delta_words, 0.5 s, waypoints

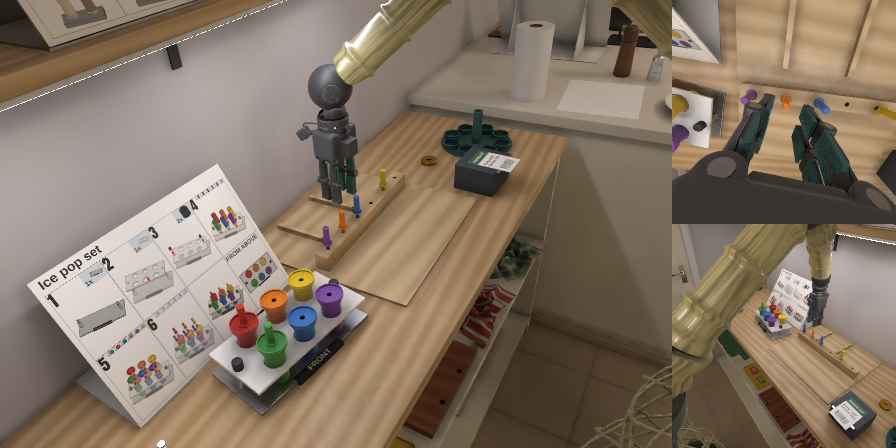R -43 587 967, -1 100 0, 65 1 76, 35. Base. Camera 1616, -5 58 82, 100 8 0

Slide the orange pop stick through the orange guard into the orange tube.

R right 1 down 10 away 5 tipaway 0 B500500500
